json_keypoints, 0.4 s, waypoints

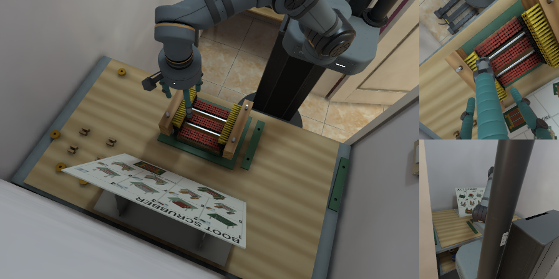R 494 -314 160, -9 0 -100, -11 99 1, 89. Base. Camera 886 -119 838, -40 -11 -91, -37 93 5
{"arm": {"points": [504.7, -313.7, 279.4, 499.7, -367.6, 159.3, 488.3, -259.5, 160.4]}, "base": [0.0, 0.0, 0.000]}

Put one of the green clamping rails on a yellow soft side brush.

{"arm": {"points": [499.8, -279.1, 283.0, 508.8, -308.0, 161.9, 472.7, -249.5, 164.8]}, "base": [0.0, -0.2, 0.000]}
